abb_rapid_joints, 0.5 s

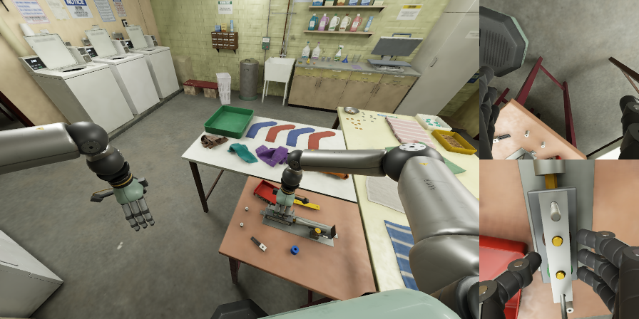R joints 81 45 -111 91 -63 -3 -15, 500 -276 945, -6 3 -100, -88 48 7, 37, tips 0 -28 145, 23 26 147, 0 27 147, -23 26 147. L joints 112 50 -119 111 -73 8 -17, 497 284 1132, 1 0 -100, 97 26 1, 126, tips 0 76 145, 23 -74 147, 0 -74 147, -23 -74 147. Torso joints 925. Base. Camera 138 -13 1657, 72 -12 -69, -16 -99 0
T_ROB_R: MoveAbsJ [81.2,44.7,-111.2,91.3,-63.5,-3.3,-15.3], vmax, fine, tool0;
T_ROB_R: g_MoveTo 37.4;
T_ROB_R: Set_thumb [0.0,-28.1,144.9];
T_ROB_R: Set_index [23.0,26.1,146.8];
T_ROB_R: Set_middle [0.0,27.0,147.1];
T_ROB_R: Set_ring [-23.0,26.1,146.8];
T_ROB_L: MoveAbsJ [111.8,50.3,-119.1,110.8,-73.4,8.2,-16.9], vmax, fine, tool0;
T_ROB_L: g_MoveTo 126.1;
T_ROB_L: Set_thumb [0.0,75.7,144.9];
T_ROB_L: Set_index [23.0,-74.1,146.5];
T_ROB_L: Set_middle [0.0,-74.1,146.5];
T_ROB_L: Set_ring [-23.0,-74.1,146.5];
Set_torso [925.2];
Set_base [0.0,0.0,0.0];

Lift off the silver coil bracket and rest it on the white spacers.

T_ROB_R: MoveAbsJ [81.2,44.7,-111.2,91.4,-63.5,-3.3,-15.2], vmax, fine, tool0;
T_ROB_R: g_MoveTo 20.4;
T_ROB_R: Set_thumb [0.0,-19.4,144.9];
T_ROB_R: Set_index [23.0,17.8,146.8];
T_ROB_R: Set_middle [0.0,17.3,147.1];
T_ROB_R: Set_ring [-23.0,17.8,146.8];
